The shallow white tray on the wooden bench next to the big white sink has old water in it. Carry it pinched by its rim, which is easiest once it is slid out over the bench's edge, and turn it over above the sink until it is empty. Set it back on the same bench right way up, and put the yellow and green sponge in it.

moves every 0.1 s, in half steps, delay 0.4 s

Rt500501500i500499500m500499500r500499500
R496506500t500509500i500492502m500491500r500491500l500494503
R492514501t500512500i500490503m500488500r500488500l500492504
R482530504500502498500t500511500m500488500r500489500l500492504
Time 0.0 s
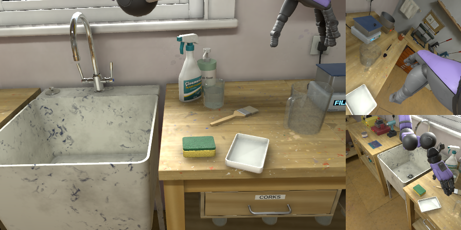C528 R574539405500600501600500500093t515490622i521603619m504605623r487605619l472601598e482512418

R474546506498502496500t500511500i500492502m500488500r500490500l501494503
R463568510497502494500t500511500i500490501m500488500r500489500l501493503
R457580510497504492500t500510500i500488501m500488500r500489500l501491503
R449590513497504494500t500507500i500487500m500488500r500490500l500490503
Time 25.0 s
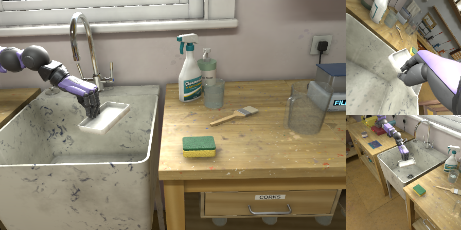C528 R438602447515599493599484493000t519546622i523559622m505552625r488548618l473549606e320552456

B569499501
B571499501
B572499501
B572499501
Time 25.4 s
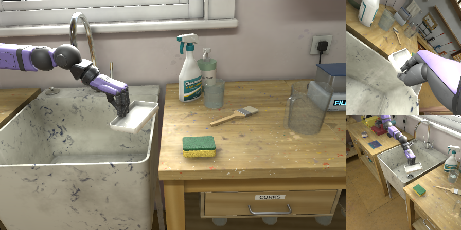C528 R464602447515599493599484493000t519546622i523559622m505552625r488548618l473549606e346552456

B571499500
B568499500
B564499501
B560499501
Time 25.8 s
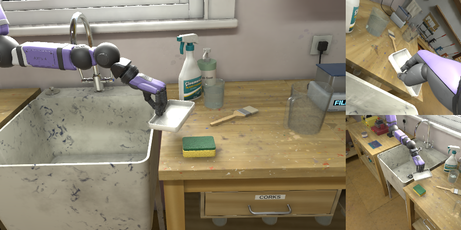C528 R495602447515599493599484493000t519546622i523559622m505552625r488548618l473549606e377552456

B555499500
B549499500
B542500501
B534500501
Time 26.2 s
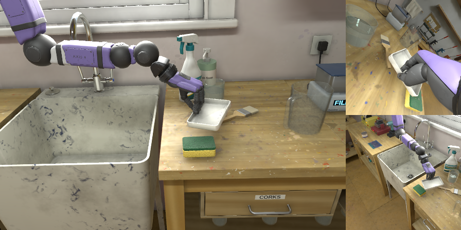C528 R523602447515599493599484493000t519546622i523559622m505552625r488548618l473549606e405552456

B526499500
B518499500
B509500500
hold
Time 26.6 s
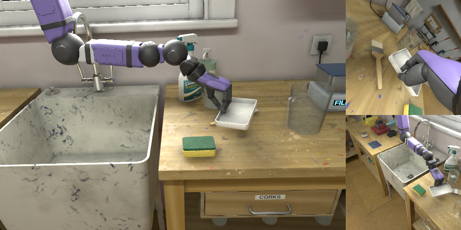C528 R542602448515599493599484493000t519546622i523559622m505552625r488548618l473549606e423552457

hold
hold
hold
R500500498
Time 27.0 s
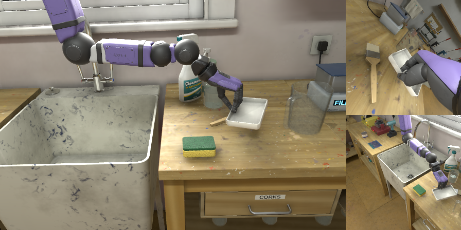C528 R546602448515599493599485493000t519546622i523559622m505552625r488548618l473549606e428552457

R499500490500498500500
R498500478500496500500
R498502460500494502500
R499502444500490502500
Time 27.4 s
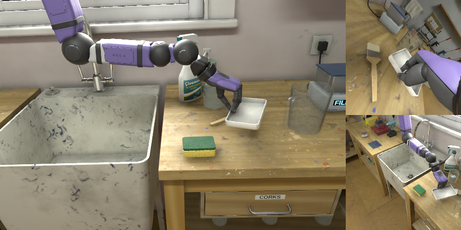C528 R546602448515599493599484493000t519546622i523559622m505552625r488548618l473549606e428552457

R500502432502488502500
R497506430502490504500
R498516436500490504500
R497530450500492502500
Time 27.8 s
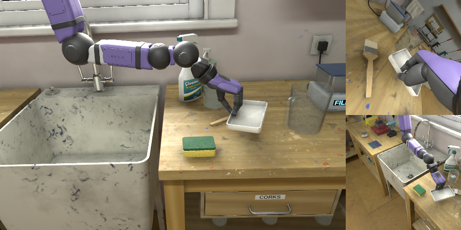C528 R546602440514599494599485498000t519546622i523559622m505552625r488548618l473549606e429551455

R497546470
R499554488500498500500
R500548498
R502536498
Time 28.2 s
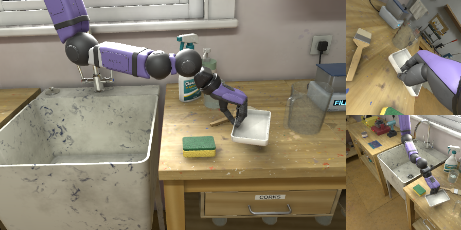C528 R545606427513599496599488505000t519546622i523559622m505552625r488548618l473549606e434550449

R500522500
R500514500
hold
hold
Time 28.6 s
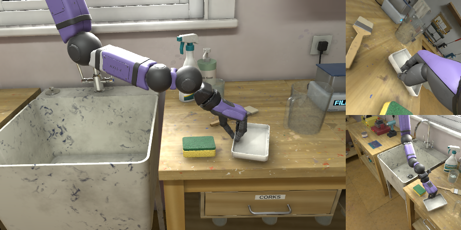C528 R545616425513599496599488506000t519546622i523559622m505552625r488548617l473549606e436550448

hold
Rt501522489i498487496m500491496r500499500
Rt500499500i500501500m500499500r500499500
Rt500499500m500502500r500502500l500502500
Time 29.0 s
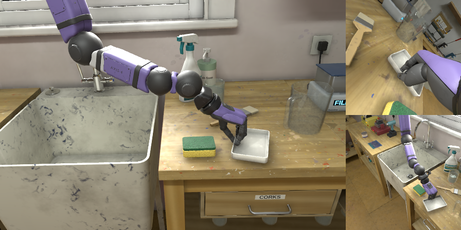C528 R545618425513599496599488506000t519546622i523559622m505552625r488548617l473549606e436550448

Rt500498500i501502501m500503500r500504500l500503501
Rt500497500i500503501m501505500r500504500l500504501
R500502500t499491500i500507501m501511500r500508500l499510501
Rt497487499i499509500m501513497r500508501l499511501
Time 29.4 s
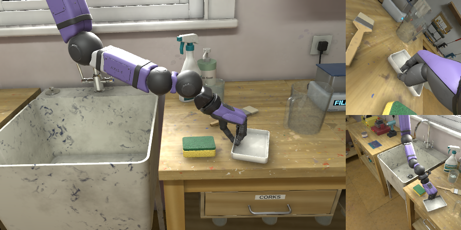C528 R545617425513599496599488506000t519543622i523561623m504554626r488548618l473550606e436550448

Rt497490500i499506500m500510497r500510501l500508501
Ri499501500m499504498r500508501l500507501
Rt498499500i499496499m499499500r500505501l501504500
Rt499500500i499494499m499497500
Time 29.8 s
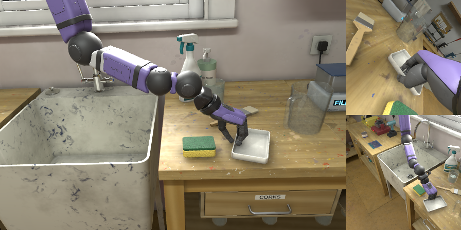C528 R545618425513599496599488506015t518536622i523568624m505563625r488556618l472559607e436550448

hold
Rl500501500
Ri500499500
hold
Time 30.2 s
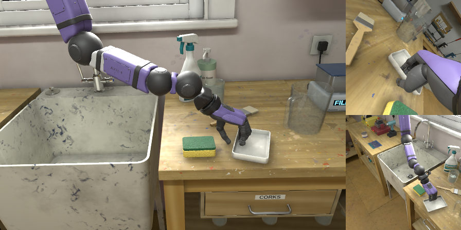C528 R545618425513599496599488506020t515531622i521567623m504566623r488564619l473566608e437550448

R500494500t500491500i500509500m500509500r500510500l501507500
R500484500t500482500i500518500m500516500r500514500l500513499
R500466500498500500500t500474500i500524500m500519501r500522500l500518497
R498448502496500502500t500476500i500525498m500525500r500523501l499523494
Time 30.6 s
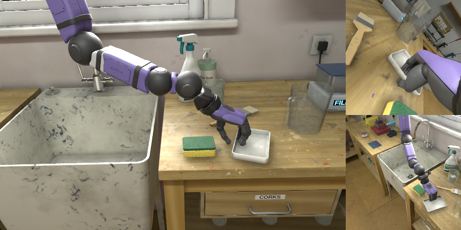C528 R545618425513599496599488506019t515531622i521564623m504564623r488564619l473567608e437550448

R482442500488500503500t500475500i500523496m500526500r500527500l499522492
R455450494476502506500t500483499
R427470493467504509500t500490499l500508496
R411490490461504510500r500503499
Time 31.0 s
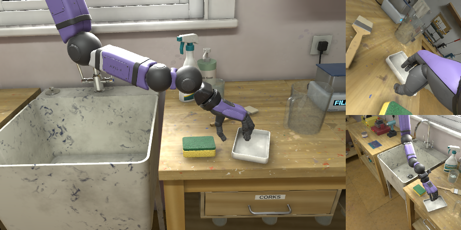C528 R545611425512599495599488506066t515507623i521589623m504586624r488586620l473586605e435550449

R409506489461504510500
R420510487465504509500
R443506487473504507500
R461504492482502504500
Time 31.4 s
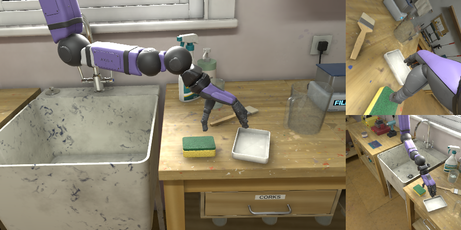C528 R532604423507596473600494506093t515490622i521603619m504604623r487605620l472601599e421552456

R478504496490500503500
hold
hold
hold
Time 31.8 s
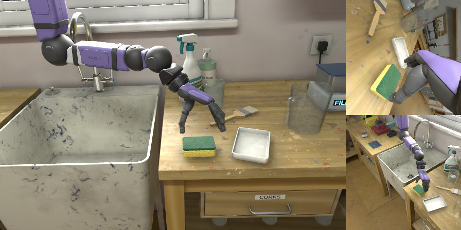C528 R518605420502589455600500504093t515490622i521604619m504605623r487605619l472601598e410552458

hold
Rt500496499i501510496m500512497r499510496l497506496
Rt499492497
Rt499492497i501509496
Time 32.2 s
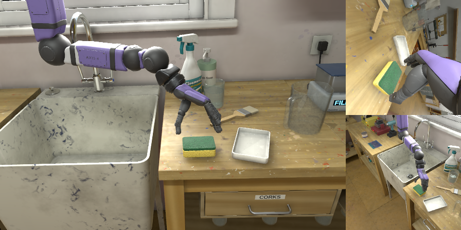C528 R517605420502588453600501505093t515490622i521604619m504605623r487605619l472601598e409552458

Ri501504498
hold
hold
hold
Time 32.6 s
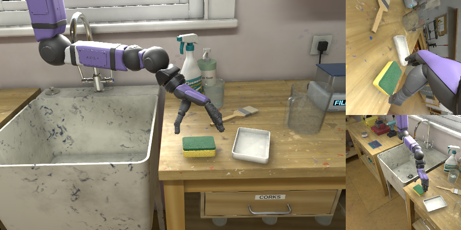C528 R517605420502588453600501505093t514484620i522613615m504616620r487615616l469607595e409552458

hold
hold
R502508498500502500500
R502516496
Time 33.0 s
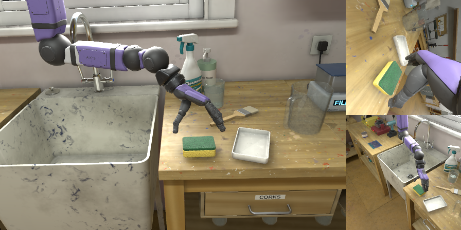C528 R517605420502588453600501504093t514481619i523614614m504616620r487615615l469607595e409552458

R502530496498502500500
R502540496
R502544498
R500540498
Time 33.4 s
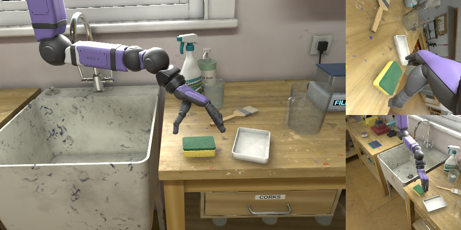C528 R518606419501588453600501504093t514481619i523614614m504616620r487615615l469607595e410552458

R498532500
R500522500
hold
hold
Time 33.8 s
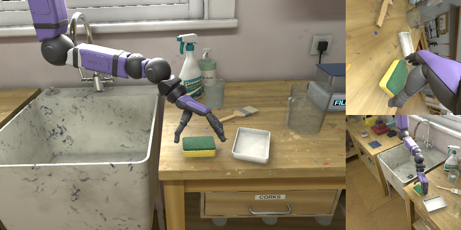C528 R518615419501588453600501503093t514482619i523614614m504616620r487615615l469607595e411552458

R500500500
hold
Rt501511503i499486506m500485503r501486504l503492505
Rt501515503i499485506m500484503l503491506
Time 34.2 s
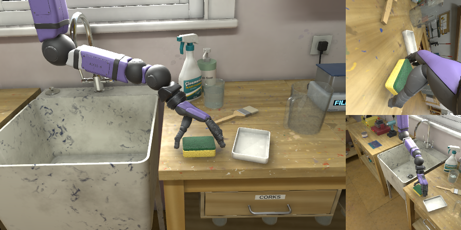C528 R518618419501588453600501503093t514482619i523614614m504616620r487615615l469607595e412552458

Rt501514503r501488503
Rm500494500r500493501
Rt500505501m500495500r500495500l500497502
Rt500505500m500495500r500496500l500497502
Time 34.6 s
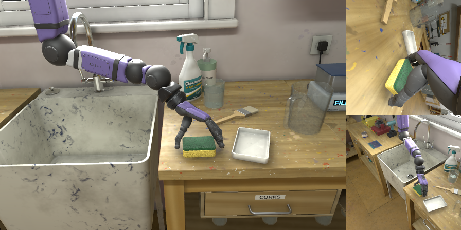C528 R518618419501588453600501503093t515490621i522604619m504605623r487605619l471602598e412552458

Rt500503500i500501499m500499500
Rt500509501i499498501m500498500
Rt500515501i499494502m500496500r500498500l500499501
Rt500517501i499492502m500495500
